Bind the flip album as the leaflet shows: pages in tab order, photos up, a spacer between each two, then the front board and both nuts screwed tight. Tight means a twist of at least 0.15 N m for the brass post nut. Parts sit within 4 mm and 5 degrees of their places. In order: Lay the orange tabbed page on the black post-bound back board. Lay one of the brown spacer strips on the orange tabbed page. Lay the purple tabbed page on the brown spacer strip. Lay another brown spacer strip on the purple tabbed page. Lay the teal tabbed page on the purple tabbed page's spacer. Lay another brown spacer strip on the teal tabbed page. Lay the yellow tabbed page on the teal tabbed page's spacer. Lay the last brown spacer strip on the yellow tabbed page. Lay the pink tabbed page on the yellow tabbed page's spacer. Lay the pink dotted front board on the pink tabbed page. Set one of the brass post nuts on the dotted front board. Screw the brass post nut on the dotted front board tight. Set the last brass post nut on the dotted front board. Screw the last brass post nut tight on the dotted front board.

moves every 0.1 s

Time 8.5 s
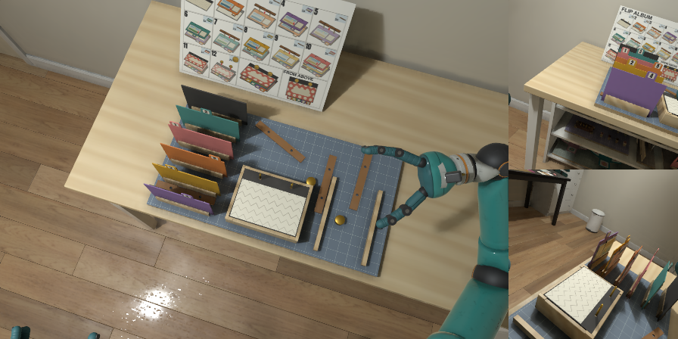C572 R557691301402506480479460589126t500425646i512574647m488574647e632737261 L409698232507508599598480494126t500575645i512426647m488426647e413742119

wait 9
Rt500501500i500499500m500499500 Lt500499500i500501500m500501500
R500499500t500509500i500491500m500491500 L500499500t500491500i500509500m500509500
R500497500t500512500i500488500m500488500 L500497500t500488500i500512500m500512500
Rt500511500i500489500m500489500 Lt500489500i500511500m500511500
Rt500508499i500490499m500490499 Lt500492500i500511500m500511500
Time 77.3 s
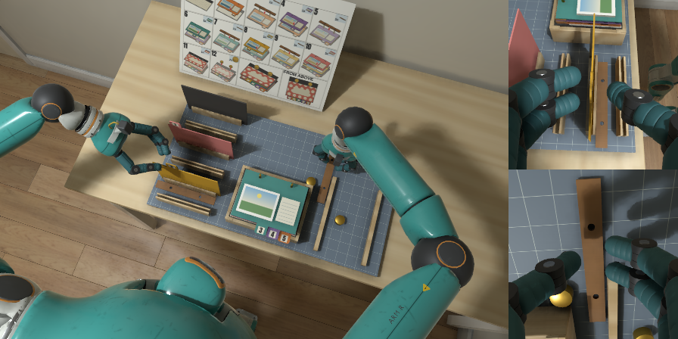C572 R545744333500600501595500470018t500482645i512517646m488517647e574670264 L446711323571567478470500405020t500519645i512483646m488482646e342685295

hold
hold
R500501499
R500503499
R500504499
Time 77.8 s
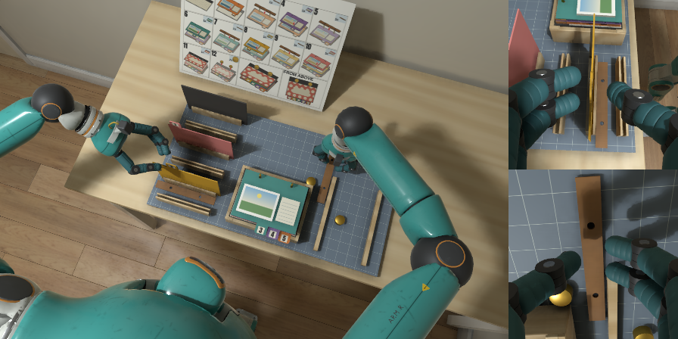C572 R545744332500600501595500470018t500482645i512517646m488517647e573670264 L446711323571567478470500405020t500519645i512483646m488482646e342685295

R500505499
R500506499500500501500
R500506499
R500505499
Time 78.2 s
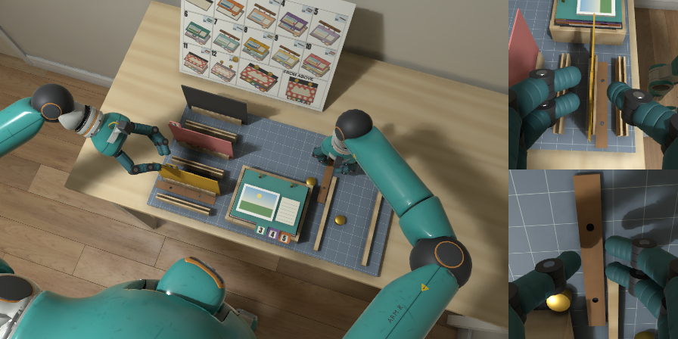C572 R545747332499600501595501470018t500482645i512517646m488517647e574671264 L446711323571567478470500405020t500519645i512483646m488482646e342685295

R500505500
R499506500
R500506500
R500505500
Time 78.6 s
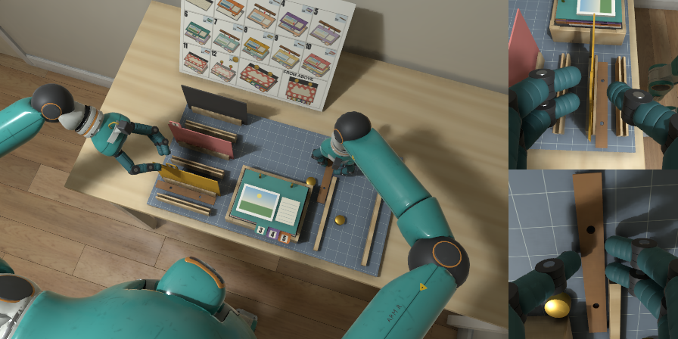C572 R545749332499600501595501470018t500482645i512517646m488517647e573673264 L446711323571567478470500405020t500519645i512483646m488482646e342685295

R500505500
R500504500
R500503500
R500502500m500501500
R500500500
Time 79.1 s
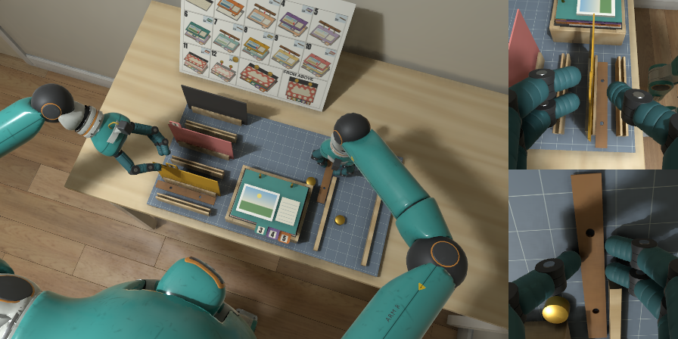C572 R545750332499600501595501470018t500482645i512517646m488517646e573673264 L446711323571567478470500405020t500519645i512483646m488482646e342685295

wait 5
Rt500501500i500499500m500499500
Rt500504500i500496500m500495500
hold
Rt500504500i500496500m500495500
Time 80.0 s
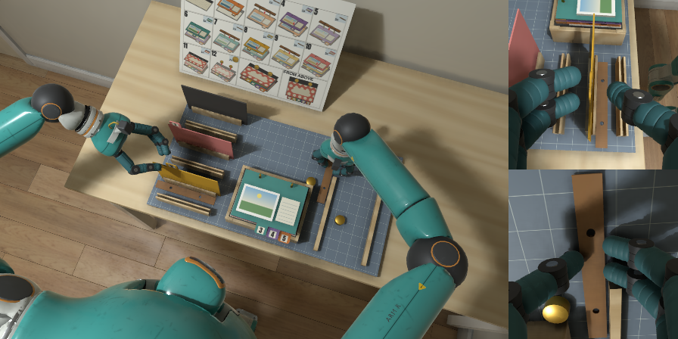C572 R545750332499600501595501470013t500485645i512515646m488515647e573673264 L446711323571567478470500405020t500519645i512483646m488482646e342685295

Rt500502500i500495500m500498500
Rt500499500m500500499
Rt500502499i500499499m500498499
Rt500505498i500497498m500495498
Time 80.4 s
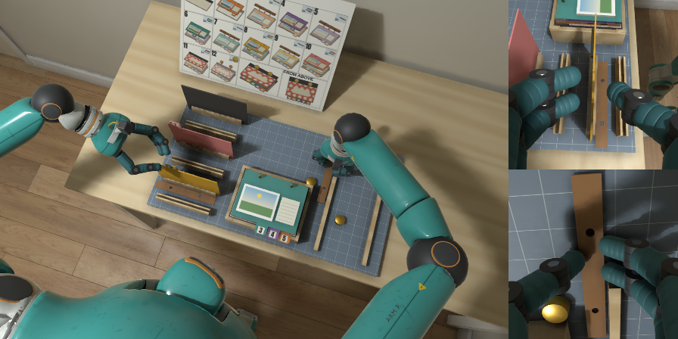C572 R545750332499600501595501470011t500485645i512513647m488514646e573673264 L446711323571567478470500405020t500519645i512483646m488482646e342685295

Rt500506498
R500500500
R500499500
R500493500
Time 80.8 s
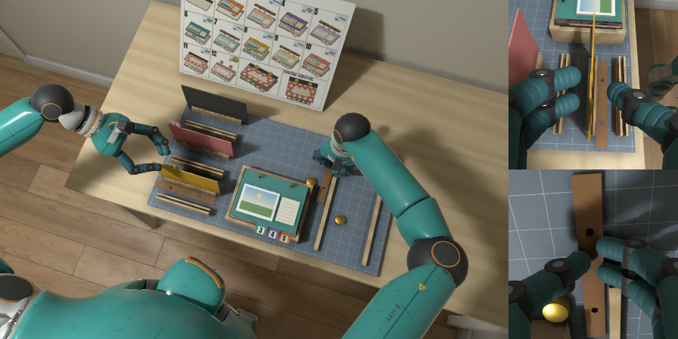C572 R545750332499600500595501470004t500489644i512511645m488510645e573673264 L446711323571567477470500405020t500519645i512483646m488482646e342685295

R500487500
R500477500
R499468500
R499463500500502501500
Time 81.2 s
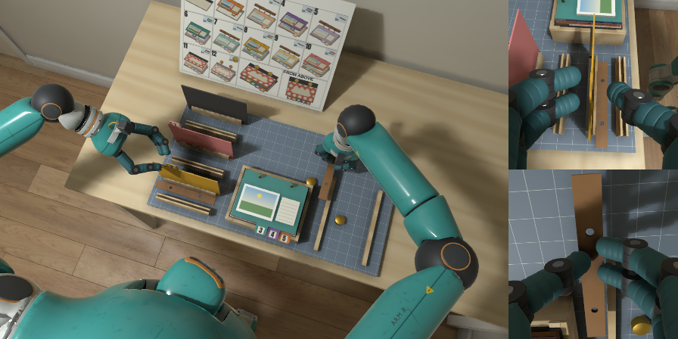C572 R545741332499600501595501470004t500489644i512511645m488510645e575668263 L446711323571567478470500405020t500519645i512483646m488482646e342685295

R498464499500504501500
R497471498500507500500
R494478498500510500500
R492488497499514500500
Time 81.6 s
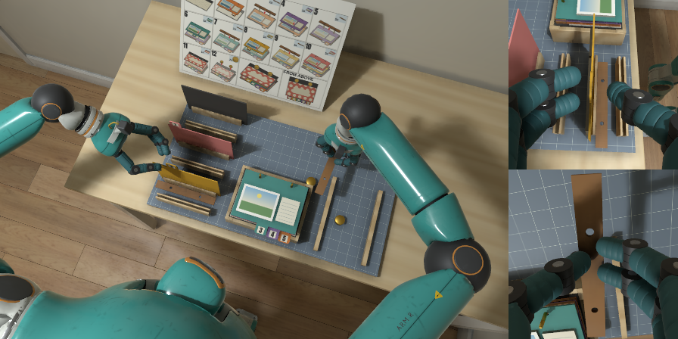C572 R543727331499600501591502458004t500489644i512511645m488510645e576662262 L446711323571567478470500405020t500519645i512483646m488482646e342685295

R490494496499516500500
R489499495499518500500
R490501495500519500500
R490501495500519500500
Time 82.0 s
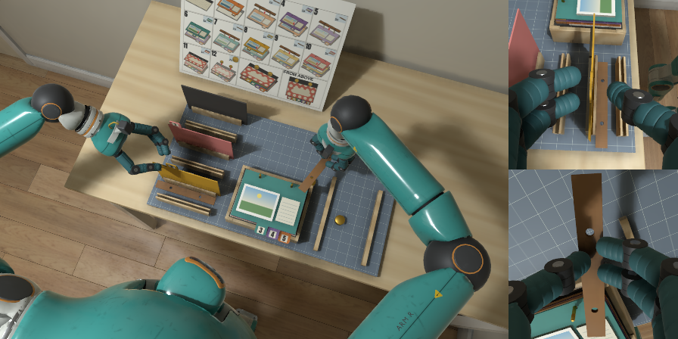C572 R539727329499600501576501435004t500489644i512511645m488510645e575661263 L446711323571567477470500405020t500519645i512483646m488482646e342685295

R489501495500519500500
R489501495500519500500
R489501495500519500500
R489501495500520500500
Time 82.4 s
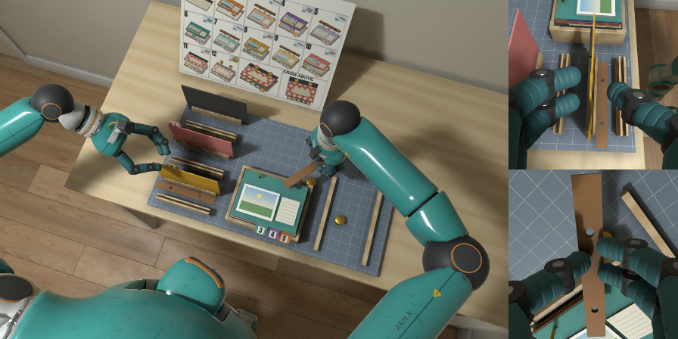C572 R534727327500600501554501416004t500489644i512511645m488510645e575662263 L446711323571567478470500405020t500519645i512483646m488482646e342685295

R489501495500520500500
R489501495500519500500
R489501495500519500500
R489501495499519501500
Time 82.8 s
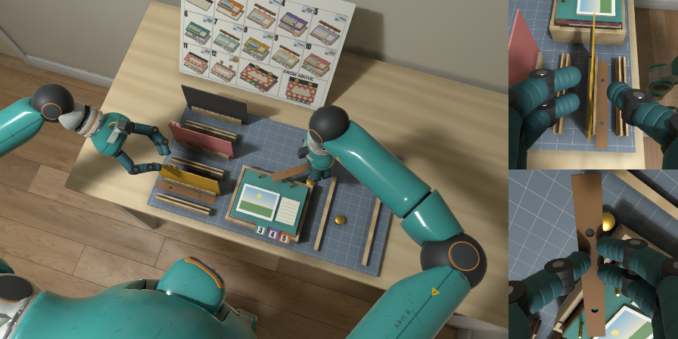C572 R529727324500600501527501404004t500489644i512511645m488510645e574662264 L446711323571567478470500405020t500519645i512483646m488482646e342685295

R489500495499519501500
R489501494500519500500
R489501495500519500500
R489501495500519500500e497497503
